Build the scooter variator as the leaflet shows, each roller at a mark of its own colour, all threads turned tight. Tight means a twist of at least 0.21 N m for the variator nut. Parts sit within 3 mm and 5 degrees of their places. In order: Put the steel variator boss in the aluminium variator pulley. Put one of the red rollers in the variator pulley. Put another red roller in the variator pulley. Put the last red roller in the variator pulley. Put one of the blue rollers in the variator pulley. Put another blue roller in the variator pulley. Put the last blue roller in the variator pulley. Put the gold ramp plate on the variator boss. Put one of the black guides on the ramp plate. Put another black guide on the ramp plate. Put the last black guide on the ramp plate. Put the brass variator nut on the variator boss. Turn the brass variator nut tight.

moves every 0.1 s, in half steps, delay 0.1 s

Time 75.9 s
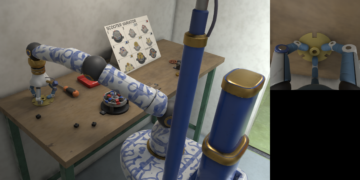C530 R398665502500600500418500443039t500472633i524513633m476514633e467601461

Rt500503500i497499500m502498500
Rt500505500i495498500m504497500
Rm504497500
R500502500t500504500i495497500m504498500
Rt500503500i496497500m505498500
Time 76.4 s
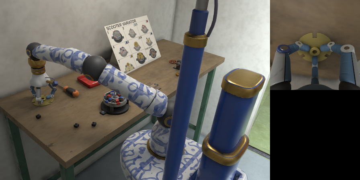C530 R398665502500600500418500443030t500477633i520512633m480511633e467601461

Rt500503500i496497500m504498500
Rt500498500i500499500m504498500
Rt500500499i498498499m502499499
Rt500503497i494497496m505497496
Rt500507496i491495494m508496494
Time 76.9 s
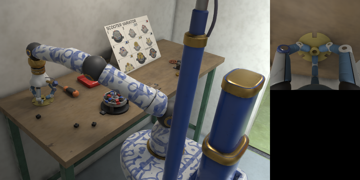C530 R398665502500600500418500443024t500478632i517510632m483509632e467601461

Ri491495494
Rm507496496
Rt500505498
hold
Ri492495496
R500496500
R502478500
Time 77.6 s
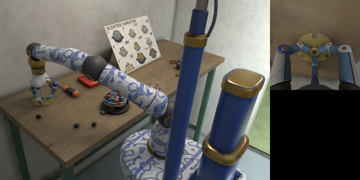C530 R398665502500600500418500443023t500479632i516509632m484509632e467601461

R508454501
R522422499502502500500
R541398495500504500500
R566390493500506500500
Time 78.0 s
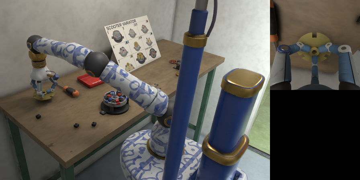C530 R402651502500600500417500444023t500479632i516509632m484509632e471593460

R586402493500508500500
R610436490500510498500e578406446
R626468491500512498500e590410443
R637490490500512498500
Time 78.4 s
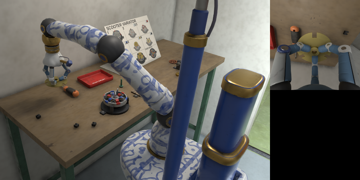C530 R423637500499600500413499450023t500479632i516509632m484509632e487573450

R639496490500512498500
R639500488500512498500
R639500488500512498500
R639498488501512496500
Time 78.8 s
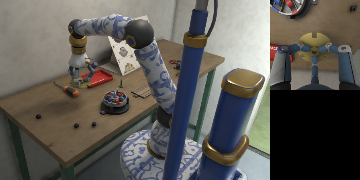C530 R452637498498600500409499457023t500479632i516509632m484509632e513558447

R637498488501514496500
R633500489500512498500
R620502492498510498500
R583514495498508498500
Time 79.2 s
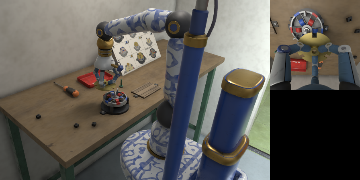C530 R479638496499600500406499465023t500479632i516509632m484509632e547554456

R545524496
R516520498501502496500
R506506499i493494495m507495496
hold
